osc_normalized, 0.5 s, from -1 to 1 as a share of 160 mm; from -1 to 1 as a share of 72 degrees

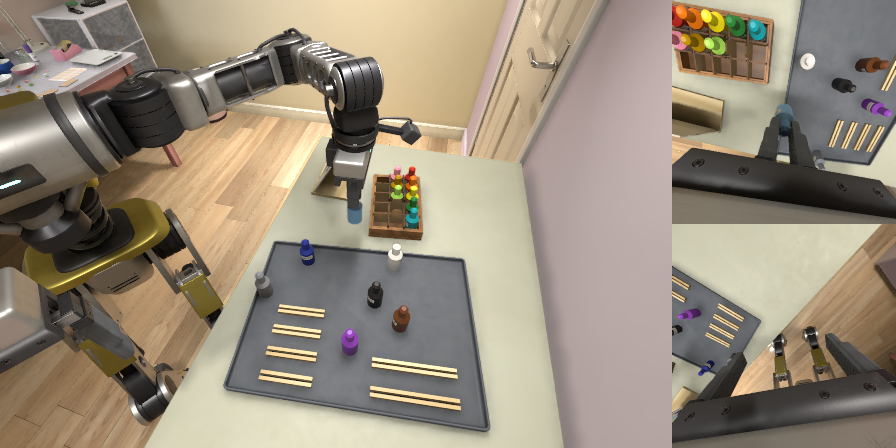R 403 16 267, 0 0 -100, 0 -100 0, 110. L 312 451 164, 0 0 -100, 63 -77 0, 14. Base. Camera 623 184 560, -54 38 -75, 62 79 -4

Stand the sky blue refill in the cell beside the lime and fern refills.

[0.000, 0.000, 0.000, 0.000, 0.000, 0.000, -1.00, -0.017, 0.438, 0.001, 0.005, 0.001, 0.703, 1.00, 0.000, 0.000, 0.000]
